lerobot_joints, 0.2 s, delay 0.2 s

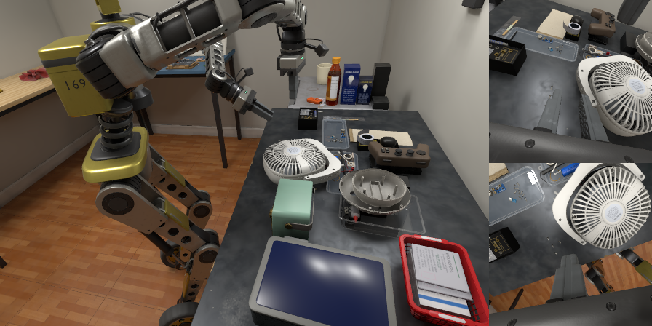R joints 111 14 -116 80 -67 74 95, 493 -53 960, 1 -1 -100, -59 -80 1, 0. L joints 78 32 -113 125 5 -67 -84, 434 17 874, 74 -36 -57, -43 -90 2, 24. Torso joints 393. Base. Camera 184 -796 1271, 15 81 -57, 97 -24 -8
{"right_j1.pos": 110.6, "right_j2.pos": 14.0, "right_j3.pos": -116.5, "right_j4.pos": 80.1, "right_j5.pos": -66.7, "right_j6.pos": 74.3, "right_j7.pos": 94.7, "right_grip.pos": 0, "left_j1.pos": 78.0, "left_j2.pos": 32.0, "left_j3.pos": -112.5, "left_j4.pos": 124.9, "left_j5.pos": 5.3, "left_j6.pos": -66.5, "left_j7.pos": -83.8, "left_grip.pos": 22, "t1.pos": 392.8, "forward.pos": 0.0, "left.pos": 0.0, "turn_left.pos": 0.0}

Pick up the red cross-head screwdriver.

{"right_j1.pos": 110.5, "right_j2.pos": 13.9, "right_j3.pos": -116.5, "right_j4.pos": 80.1, "right_j5.pos": -66.7, "right_j6.pos": 74.3, "right_j7.pos": 94.7, "right_grip.pos": 0, "left_j1.pos": 83.4, "left_j2.pos": 51.1, "left_j3.pos": -116.9, "left_j4.pos": 130.4, "left_j5.pos": 12.1, "left_j6.pos": -55.7, "left_j7.pos": -90.5, "left_grip.pos": 28, "t1.pos": 392.8, "forward.pos": 0.1, "left.pos": 0.0, "turn_left.pos": 0.0}
